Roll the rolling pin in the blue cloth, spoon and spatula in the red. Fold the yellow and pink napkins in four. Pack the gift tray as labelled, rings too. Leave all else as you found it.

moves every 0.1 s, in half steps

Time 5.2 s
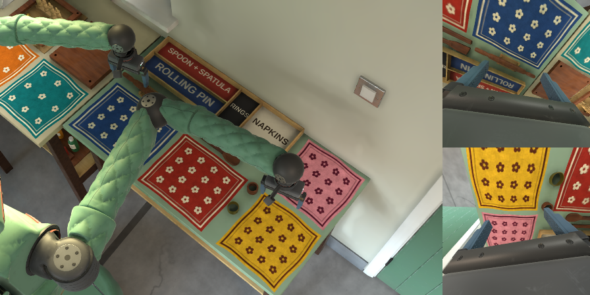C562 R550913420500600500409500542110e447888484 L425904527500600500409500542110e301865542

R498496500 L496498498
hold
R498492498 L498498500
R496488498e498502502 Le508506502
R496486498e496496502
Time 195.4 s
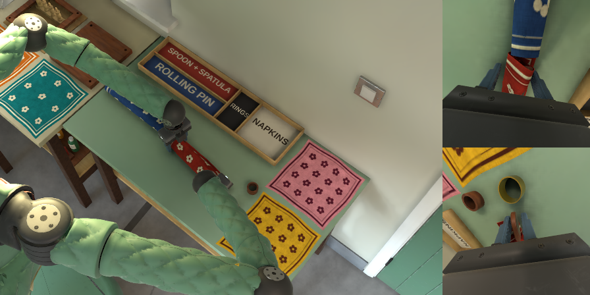C562 R505951439525594523430534437021e527832326 L463952489501600500576499565062e354842526

L498498500500500500496
R498498498500500498496
L496496500500500500496
R496496500500500500496
L496496500500500500496
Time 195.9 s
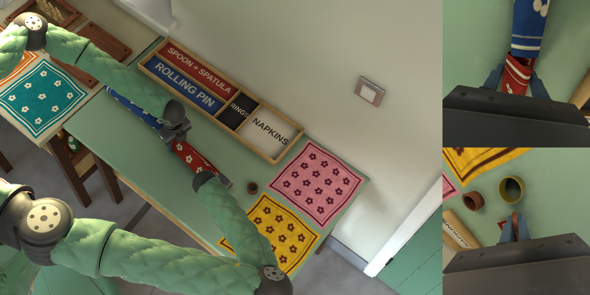C562 R505951439525594523430534437010e527832326 L463952489501600500576499564054e354840526

R498496498500500500497
L498498498500500500496
hold
R496498500500498500500 L498496500500500500496
L498496500
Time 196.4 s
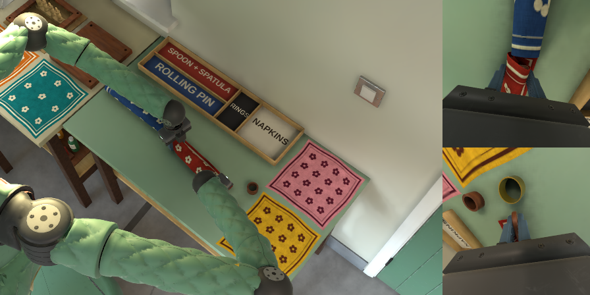C562 R505951439525594523430534437009e527832326 L463952489500600500576500564042e354841526

L498498500500500500496
hold
L498496498500500498496
hold
L498496500500500500496
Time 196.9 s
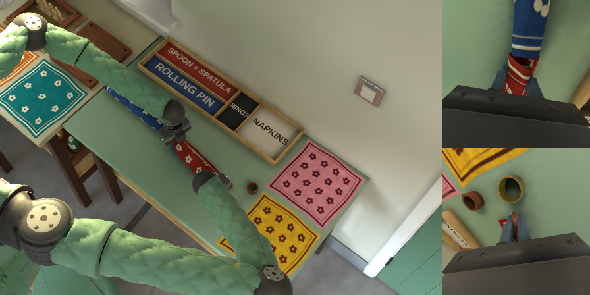C562 R505951439525594523430534437009e527832326 L463952489501600500576500564036e354841526

hold
R498496498 L498498500500500500496
hold
L498496500502500498496
hold
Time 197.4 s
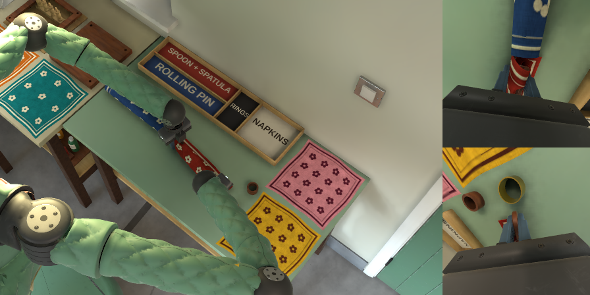C562 R505951439525594523430534437009e527832325 L463952489500600500576500564028e354841526

L498498498500500500496
L498498498
L498496500500502500496
L498496500
L498496500500500498496
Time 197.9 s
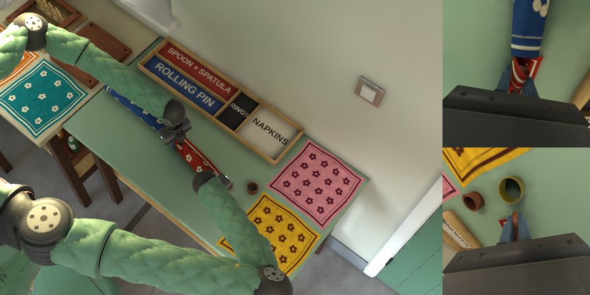C562 R505951439525594523430534437009e527832325 L463952489500600500577500564022e354841526

hold
L498498498502500500496
L498498498
L498496498500500500496
R496498500500498500506 L498496500
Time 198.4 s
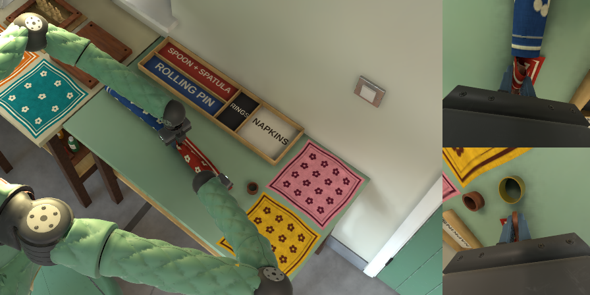C562 R505951439525594523430534437010e527832325 L463952489500600500577500564016e355841526

L498496500500500498496
hold
L498496500500500498496
R498496498
hold
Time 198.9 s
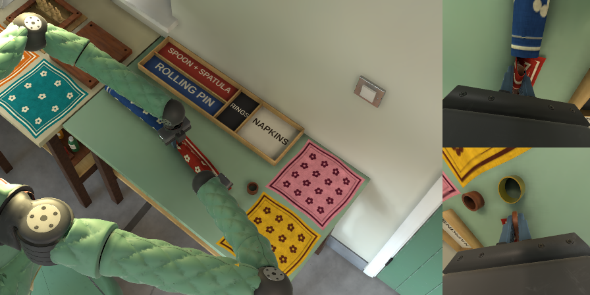C562 R505951439525594523430534437010e527832325 L463952489501600500577500564012e354841526

hold
L498498498500500500497
hold
hold
L498496500
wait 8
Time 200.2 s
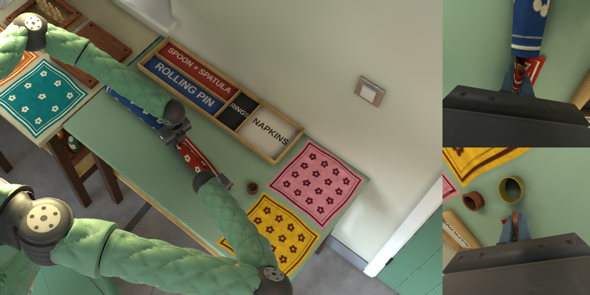C562 R505951439525594523430534437010e527832325 L463952489500600500577500564012e354841526

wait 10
L498498500502500500497
hold
L498496498
hold
hold
hold
hold
hold
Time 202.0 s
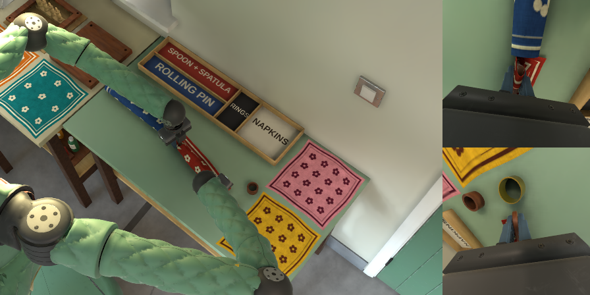C562 R505951439525594523430534437010e527832325 L463952489500600500577500564012e354841526

R498492500498498498500
R498488498496498496500
R498484496494500496500
R500480496492500494500
R500474496492498494500e505492518
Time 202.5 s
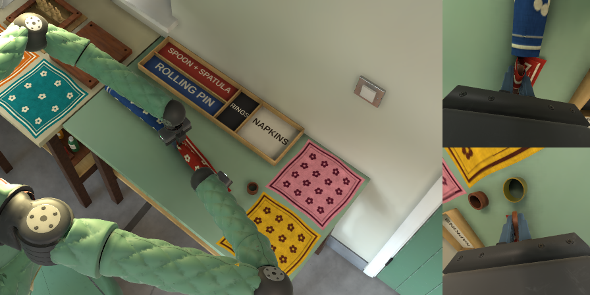C562 R505948438529594519431534436010e527831326 L463952489500600500577500564012e355841526

R500472494490498493500e505490516
R502474494490500491500
R502478492492500494500
R507482490494500496500
R509484486496500496500
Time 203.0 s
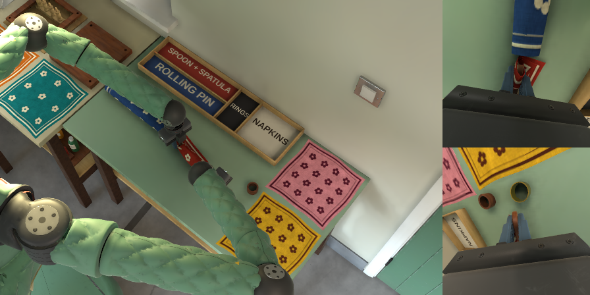C562 R507942437533593513433534434010e528830326 L463952488500600500577500564012e355841526

R511488485
R511492483498498498500
R513494481
R515494479
R515494479 L496498504
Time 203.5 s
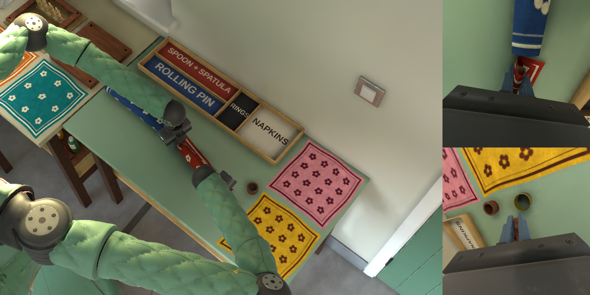C562 R510941433534593513434534433009e526829321 L463952488500600500577500564012e355841526

R513494481
R509494488
hold
hold
hold
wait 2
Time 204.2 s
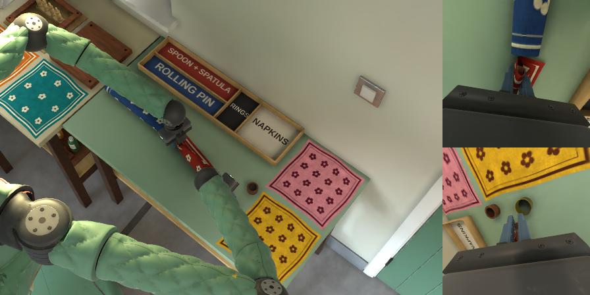C562 R512941431534593513434534433009e525829318 L463952489500600500577500564012e355841526

R498496496500500500506
R496500500
R492506508502500502500
R487512511504500504500
R487518511506500506500
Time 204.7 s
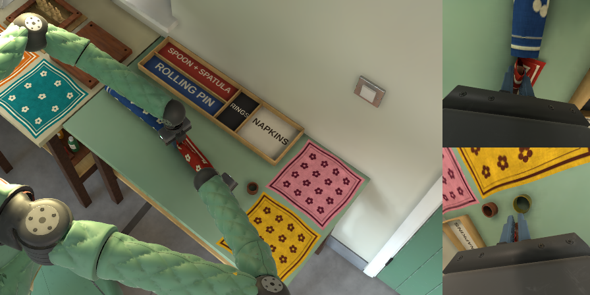C562 R510943433532594515433533434009e526829319 L463952489500600500577500564012e354841526

R489524509510500507500
R490526507512500509500
R490524505510500509500
R492518504508500508500
R494518502506500506510
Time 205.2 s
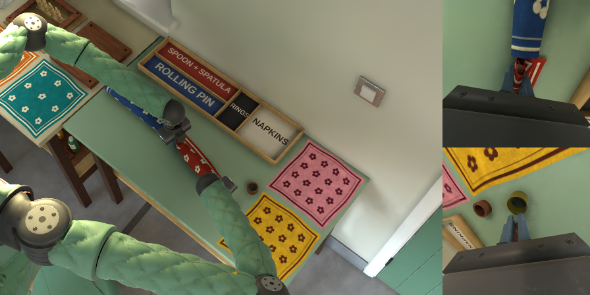C562 R509948434527594522431534437008e526830320 L462952489500600501576500564012e354841526

R498518500504498504509
R500518502502498504514
R498512504502500502500 L500498498500500500497
R488496507
R479492513 L494494498
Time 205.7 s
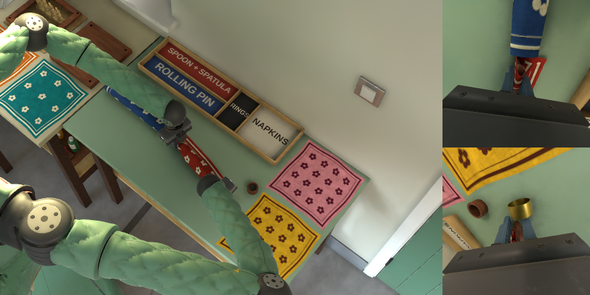C562 R508951436525594523430534437022e526831321 L463952489500600501576500564011e355841526

R477492517
R481496517
R487498513
R492498508500500500497
hold
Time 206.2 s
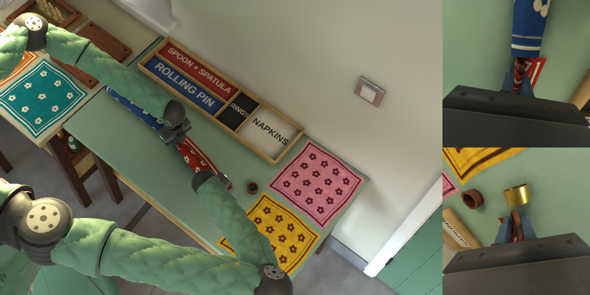C562 R504951439525594523430534437022e528832326 L463952489500600501577500564011e355841526

R496496500
hold
hold
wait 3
R498496500500500500490 L498496498500500498494
L498496498500500498494
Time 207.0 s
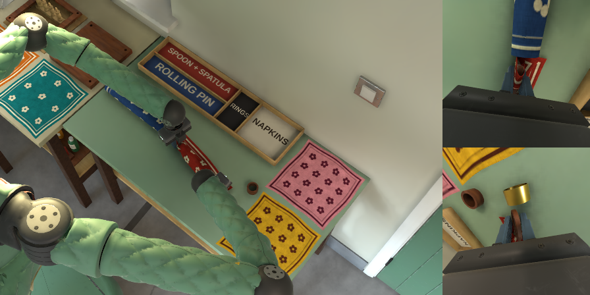C562 R504951439525594523430534437019e528832326 L463952489500600501576499564011e354841526

L498496500500500500494
R498498498500500500497
R498498498
hold
R496496498500498500495
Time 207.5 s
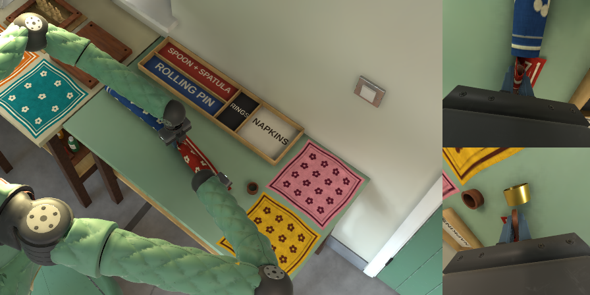C562 R504951439525594523430534437010e528832326 L463952489500600501576500565011e355841526

hold
hold
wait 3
R498492498 L496492498
R496484498 L494486496
R490480495500496500500 L488480493500498498500
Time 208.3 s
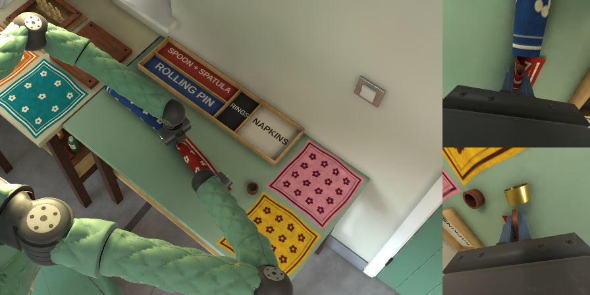C562 R504950439525594523430534437010e527831325 L462951488500600501576500565011e354840526

R486480493500494500500 L481478489
R483480489498492500500 L475480483500496500500
R481484487498490498500 L469484478500494500500
R475490489500488498500 L461490476500492500500e492494506
R467494488500488500500 L451494473500492500500
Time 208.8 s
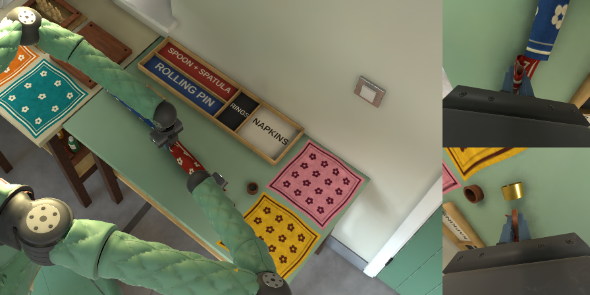C562 R500946437524594525434535433010e526831321 L455947484501600500572499569011e350837529

R460496492500488500500 L445496475500492500500
R458498496500488500500e507496518 L443498479500490500500
R460498500498488500500e509496525 L447498487500492500500
R464496502498490500500e507502522 L454496491500494500500
R472498500 L468498496
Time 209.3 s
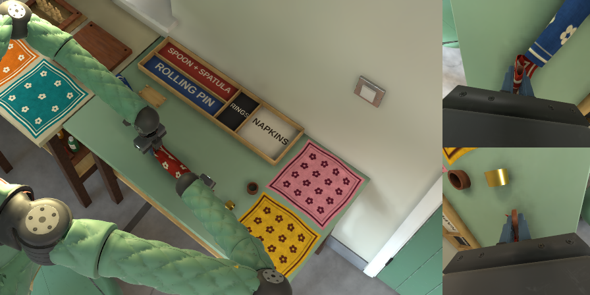C562 R490946436522594526440534428010e527831324 L442947479501600500566499575011e342835533

R484498499500494500500 L480498497500498500500
R492498500 L484498501
L485496509
L483496513
L481498515
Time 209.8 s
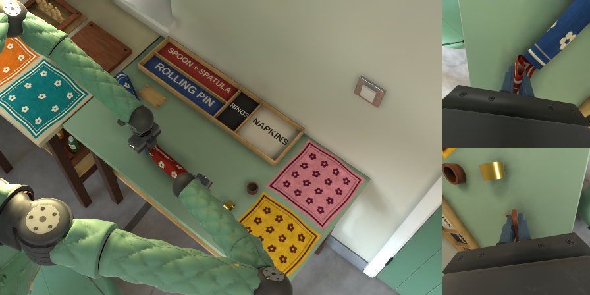C562 R488946436521594527441534427010e527831325 L438947480501600500565500576011e338835535

L483498515
L485496515502500500493
L485498511500502502495
L485498513500500502494
L485498513502500500495
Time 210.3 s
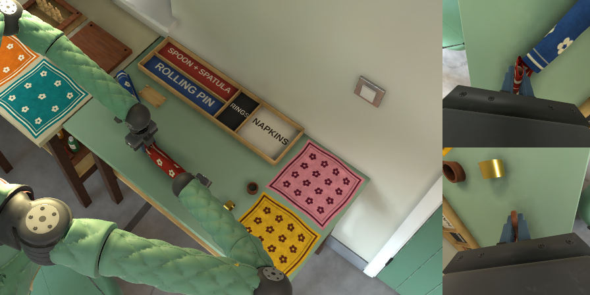C562 R488946437521594527441534427008e527831325 L435947482500600500566500576011e335834536

L485498511
L485498509
L487498511
L491498510500500500500
hold
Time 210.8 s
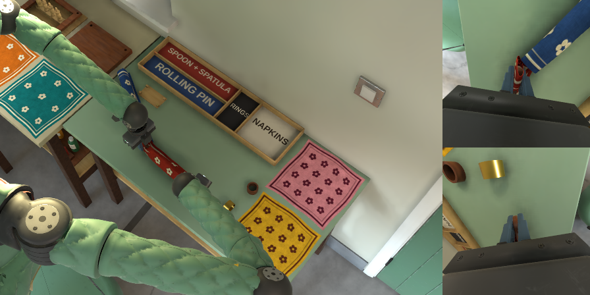C562 R488946436521594527441534427008e527831325 L433947484501600500566500575011e333834537

hold
hold
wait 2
L496496502
R502496494 L500498498e514498495
R502496492 L504498492e518500493
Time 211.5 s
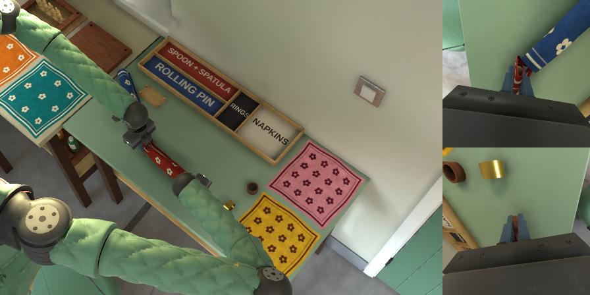C562 R488946436521594527441534427008e527831325 L433947483501600500566500575011e334834536

R500496492 L507496488
R501496490 L509496484
R503496486 L509496482
R505496480 L509498478
R505496476 L507498476
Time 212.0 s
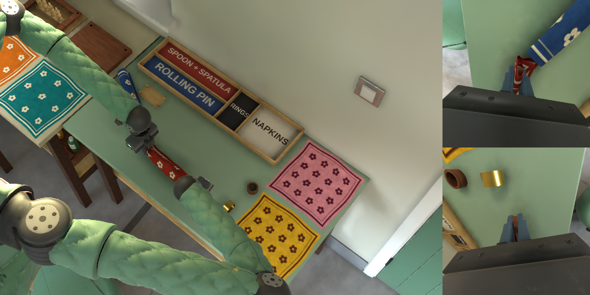C562 R489946433522594527441534427008e526831321 L436947479501600500566500575011e338834535

R505496476 L507498476
R507496478 L507498476
R505498482 L505498482
R503498488 L503496488
hold
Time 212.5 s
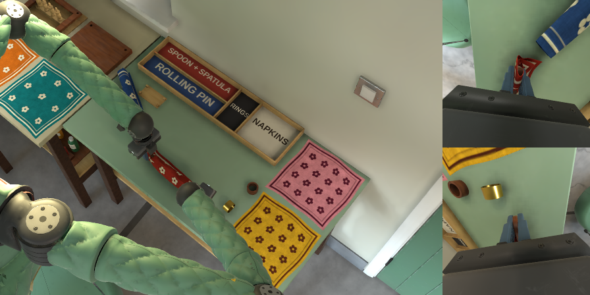C562 R492946428521594527441534427008e524830314 L438947474501600500566500575011e341835533

R498496498
hold
hold
hold
hold
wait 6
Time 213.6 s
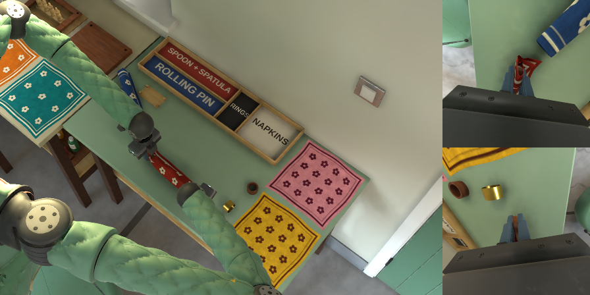C562 R492946428521594527441534427008e524830314 L438947474500600500566500575011e341835533

hold
hold
hold
R502488496 L506490494
R510480495 L515482491500498500500
R514476495 L521478489500496500500
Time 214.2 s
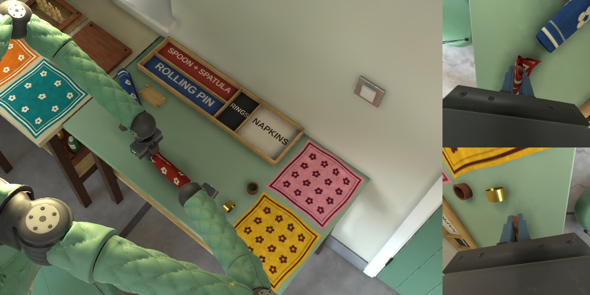C562 R494944427521594527441534427008e523829312 L441945473500600500565500576011e343835533

R518476499 L525478491502496498500
R521484513 L528486504504498496500
R527492527 L533494520508498492500e523496489
R534496546 L540498538511500491500e525498487
R545498559 L549496551513500489500e525498487
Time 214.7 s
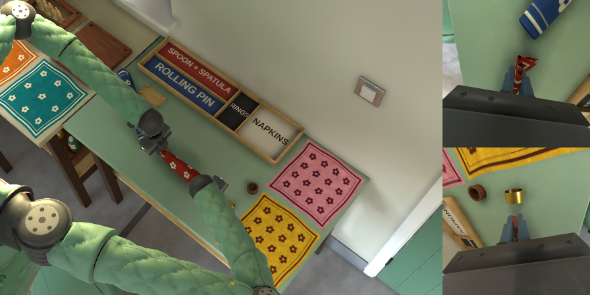C562 R502942434521594527441534427008e524829313 L450943479505600506564492576011e347833531

R551498565 L555496557513500489500e525498487
R555498565500500500500 L557496557515500489500
R553496565 L553494555515502487500
R547496559e518496565 L547494549515502485500
R534498546 L536494536517502485500
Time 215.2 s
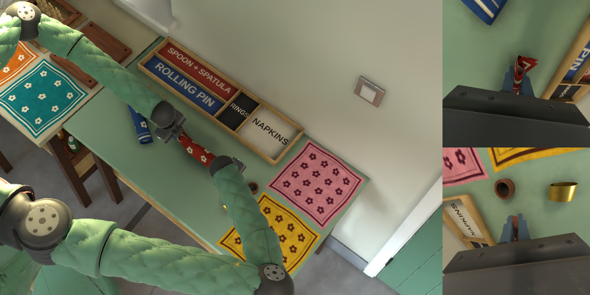C562 R517942450521594527441534427008e528829326 L464943494515597519561476575011e351832529

R520498531 L523494523517504485500
R507502512 L510498509521504483500
R498506502 L498504496525502479500e512502493
R492512496 L493508488525502477500
R490514493 L489510485527504477500
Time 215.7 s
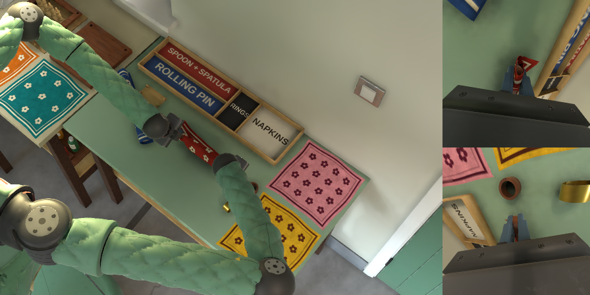C562 R518945452521594527441534427008e529830330 L465945495531587538555451568012e353831528

R490514493 L489512485527504477500
R490514493 L489510485527504477500
R490512493 L491506487525502479500e517526487
R492508494 L491506487523502481500
R492506494 L493502488521504483500
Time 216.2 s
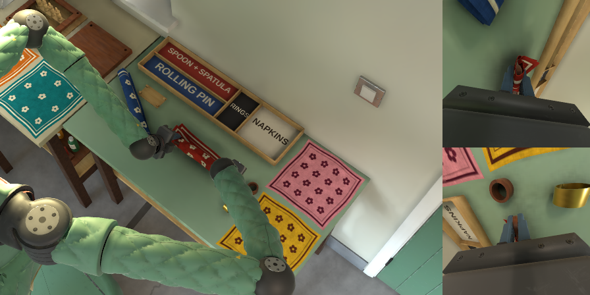C562 R516949450521594527441534426008e529830331 L463948493546570555543428554012e355838526

R492506494 L491502487521504483500
R494504496 L492500492519502485500
L492500494517502489500
R496498498 L496498496510504493500
hold
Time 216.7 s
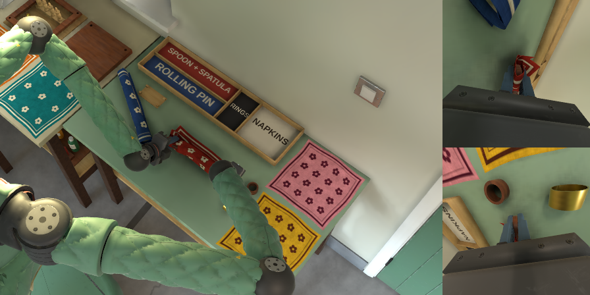C562 R515951449521594527441534427008e529831331 L462949491553558563536418545012e356843525

L496496498504502500500
hold
hold
L498498498
hold
hold
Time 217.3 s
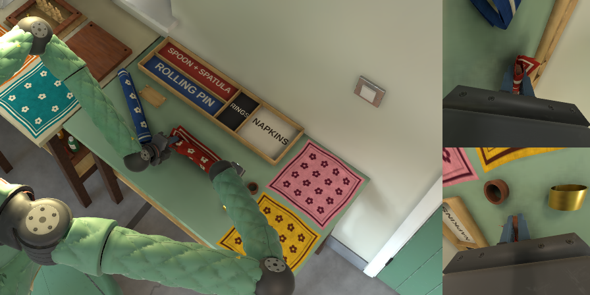C562 R515951449521594527441534427008e529831331 L462949491552557563536418545013e356843524

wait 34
L498496498502504500510
hold
L498494500502502500513
hold
L496492498e508492496
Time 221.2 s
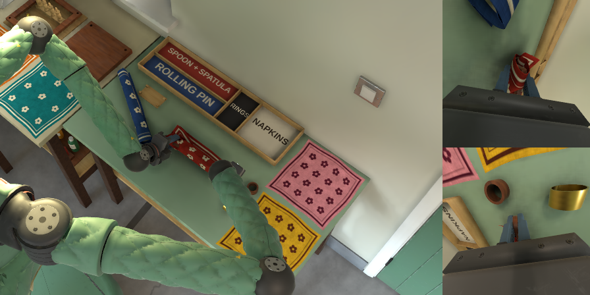C562 R515951449521594527441534426008e529831331 L462948491553557563536418544026e356843524

L490488491
L485484485
L479480479
L475476473
L474472471
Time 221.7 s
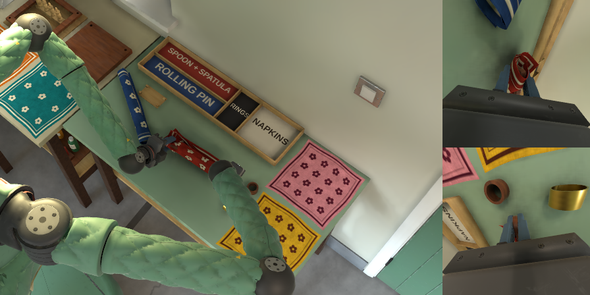C562 R515951449521594527441534426008e529831331 L458944487553557563536418544026e356840525

L475472473500500500503e504492498
L481474481e506486498
L487478487498500502500e500488502
L494480496490502505500e490488507
L498482504481502511500e481480513
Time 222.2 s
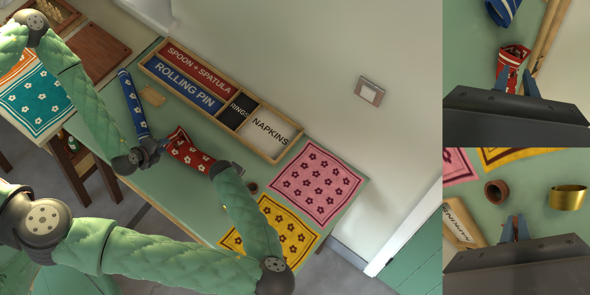C562 R515951449521594526441534426008e529831331 L455938482552560560538420546029e354836526

L500484508477502513500
L504482508475504515504
L503484510471504516500
L505484512469504516500e475472515
L505484514469506516500e477470513
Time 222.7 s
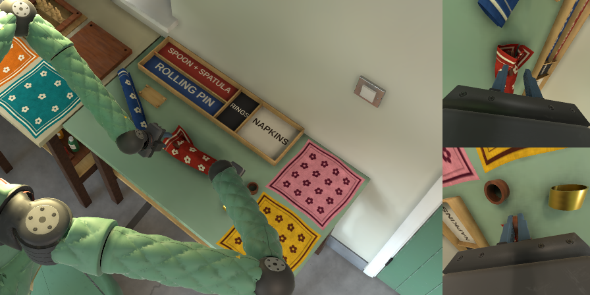C562 R515951449521594526441534426008e529831331 L456935485544580542550440563033e346828531

L505484514469506518503
L503486510469504516500
L503488512469504516500
L503488510473504517500
L504490508475504513504
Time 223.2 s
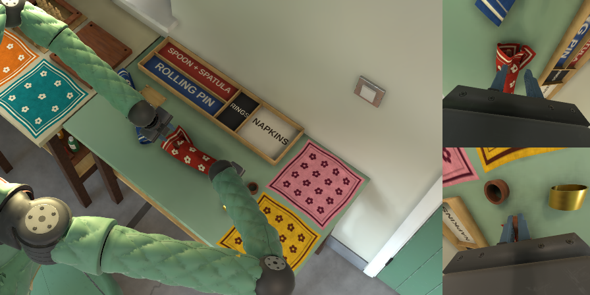C562 R515951449521594526441534426008e529830331 L458932489531594515560468573036e341822534

L502492506477504511500
L498494502483502509500e504512498
L498494500492500506500
hold
hold
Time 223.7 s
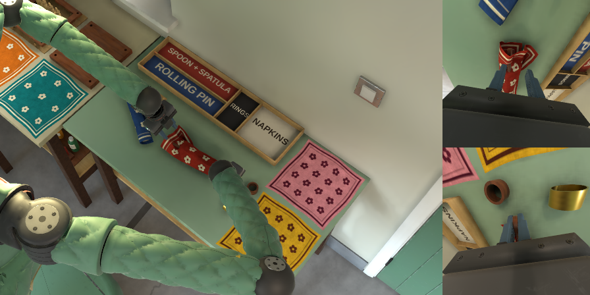C562 R515951449521594526441534426008e529830331 L458931490525597502563482575040e340823534

L496498498
hold
hold
L496498500
hold
L496498500
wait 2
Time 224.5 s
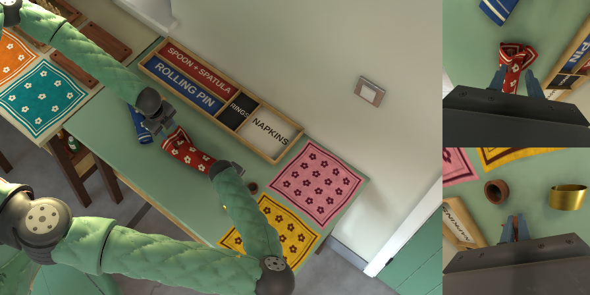C562 R515951449521594526441534426008e529830331 L458931490525597503563482575040e339823535

L502500506500500506495
L509504515499500512491
L517510525499500514500
L520516535499498518495
L524518537499498518500e549526475
